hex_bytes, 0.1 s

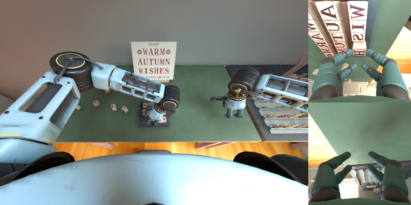R 380 465 223, 39 92 -4, 12 -1 99, 39, tips 18 -27 131, 19 27 131, -19 28 131, -19 -27 131. L -28 513 200, -39 92 1, 0 1 -100, 25, tips 18 20 131, 19 -21 131, -19 -12 129, -19 11 128. Base. Head 0 60. Camera 583, 0 87 50, 100 0 0

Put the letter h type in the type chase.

800800800800800800A5C8008008008008008008008008008008008008087EF805800800800E7A800800800800800800800800800800800800800800800800800
